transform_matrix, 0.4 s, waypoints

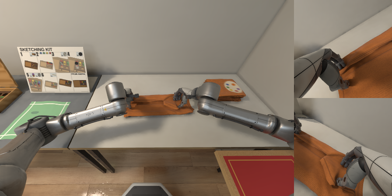R 609 -193 22, 0 26 -97, 98 19 5, 43, tips 14 21 134, 24 80 135, 6 80 135, -11 81 131. L 604 104 22, 1 -10 -99, -100 -5 0, 46, tips 14 -20 134, 25 -82 135, 7 -81 135, -11 -82 131. Base. Head 0 46. Camera 135 -1 560, 69 0 -72, 0 -100 0
right matrix: -0.199 0.980 -0.002 0.609 0.947 0.193 0.259 -0.193 0.254 0.049 -0.966 0.022; gripper: 0.043; thumb: 0.014 0.021 0.134; index: 0.024 0.080 0.135; middle: 0.006 0.080 0.135; ring: -0.011 0.081 0.131
left matrix: 0.049 -0.999 0.006 0.604 -0.993 -0.050 -0.105 0.104 0.105 -0.001 -0.994 0.022; gripper: 0.046; thumb: 0.014 -0.020 0.134; index: 0.025 -0.082 0.135; middle: 0.007 -0.081 0.135; ring: -0.011 -0.082 0.131
base: 0.000 0.000 0.000
head: 0.001 0.805

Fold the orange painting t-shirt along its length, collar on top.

right matrix: -0.208 0.978 0.003 0.609 0.945 0.201 0.257 -0.193 0.251 0.057 -0.966 0.018
left matrix: 0.050 -0.999 0.005 0.604 -0.993 -0.050 -0.105 0.104 0.105 0.000 -0.994 0.018; gripper: 0.045
base: 0.000 0.000 0.001
